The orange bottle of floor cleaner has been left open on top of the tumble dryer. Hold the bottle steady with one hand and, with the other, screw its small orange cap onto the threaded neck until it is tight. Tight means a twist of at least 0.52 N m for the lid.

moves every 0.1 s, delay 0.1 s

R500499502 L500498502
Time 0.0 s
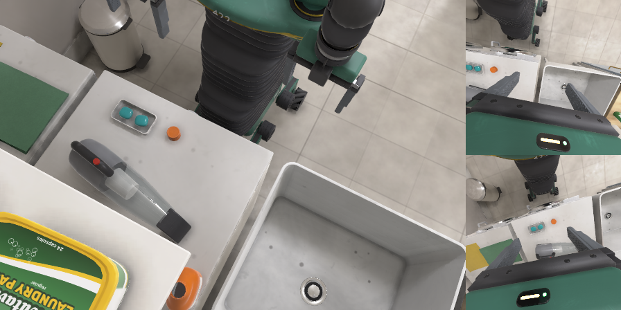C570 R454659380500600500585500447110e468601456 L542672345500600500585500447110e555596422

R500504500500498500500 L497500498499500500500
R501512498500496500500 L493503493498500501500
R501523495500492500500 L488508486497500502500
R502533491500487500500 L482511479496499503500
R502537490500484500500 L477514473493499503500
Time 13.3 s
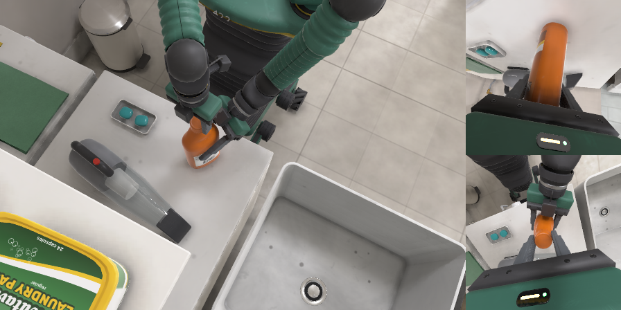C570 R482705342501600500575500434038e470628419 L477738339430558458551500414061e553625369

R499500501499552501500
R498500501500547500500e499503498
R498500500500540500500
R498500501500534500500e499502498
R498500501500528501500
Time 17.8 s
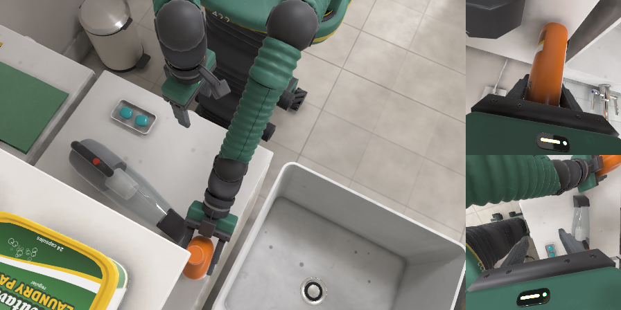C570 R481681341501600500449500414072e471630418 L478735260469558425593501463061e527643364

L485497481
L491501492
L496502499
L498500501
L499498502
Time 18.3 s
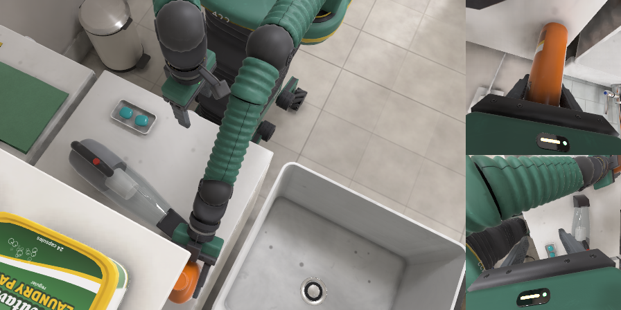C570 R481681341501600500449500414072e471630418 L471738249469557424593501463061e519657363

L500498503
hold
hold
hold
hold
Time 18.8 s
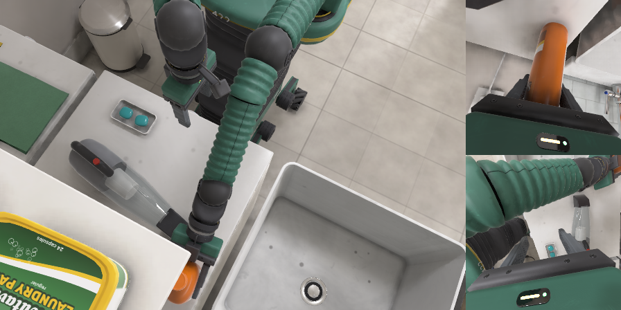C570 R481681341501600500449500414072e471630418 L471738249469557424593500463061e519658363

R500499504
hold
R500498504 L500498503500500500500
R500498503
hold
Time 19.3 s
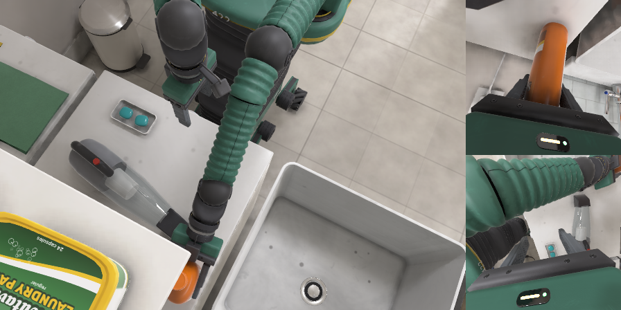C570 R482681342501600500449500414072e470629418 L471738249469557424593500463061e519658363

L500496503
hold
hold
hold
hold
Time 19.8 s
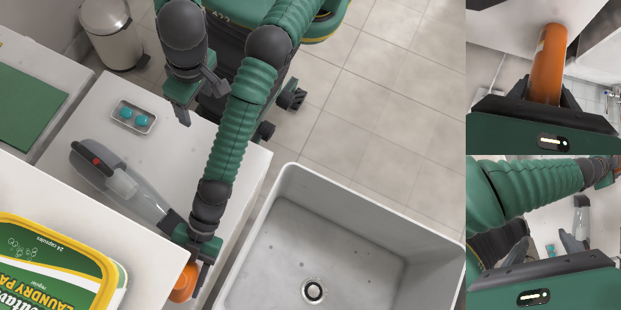C570 R482681341501600500449500414072e471629418 L471738249469557424593500463061e519657363

L500495503
hold
hold
hold
L500495503
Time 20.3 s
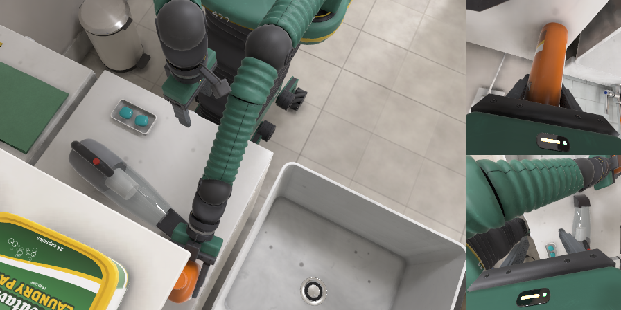C570 R482681341501600500449500414072e471629418 L471738249469557424593500463061e519657363

hold
hold
L501495503
L500497502500500500517
hold
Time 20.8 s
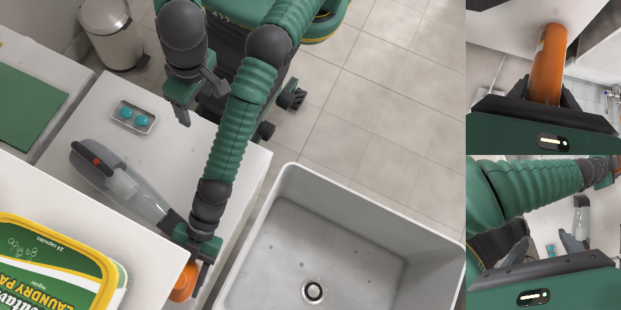C570 R481681341501600500449500414072e471629418 L471738249469557424593500463062e519657363

hold
hold
L502500503500500500532
L503496506
L505491512
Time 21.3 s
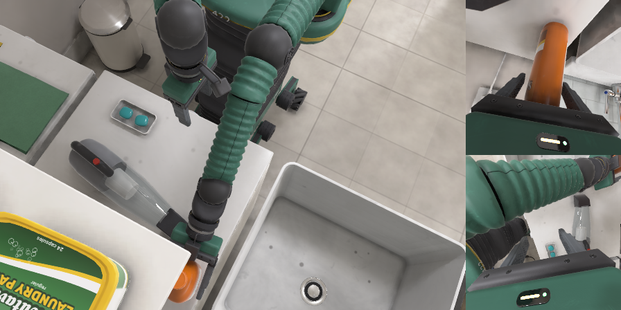C570 R481681342501600500449500414072e471629418 L471737250469557424593500463100e519656363

L508485520
L510479528
L512475533
L513474534
L512477530
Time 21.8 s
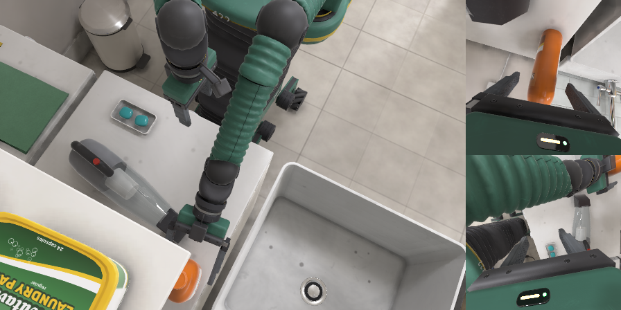C570 R482681342501600500449500414072e471629418 L476728262469557424593500463110e526636369

L509481524
L506487517
L503492510
L501496505
hold
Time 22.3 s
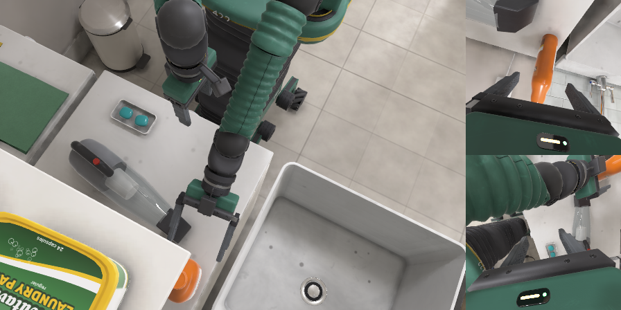C570 R482681342501600500449500414072e471629418 L480721271469557424593500463110e529628373

hold
hold
hold
hold
hold
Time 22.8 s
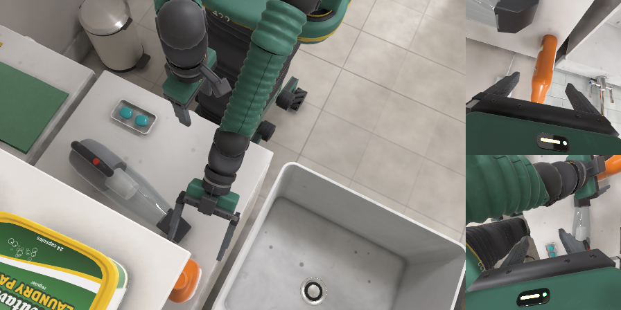C570 R482681342501600500449500414072e471629418 L480721272469557424593500463110e528628373

hold
hold
hold
hold
hold
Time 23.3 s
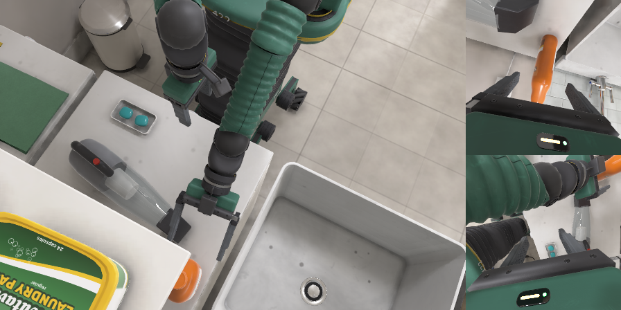C570 R482681342501600500449500414072e471629418 L480721272469557424593500463110e528628373

done
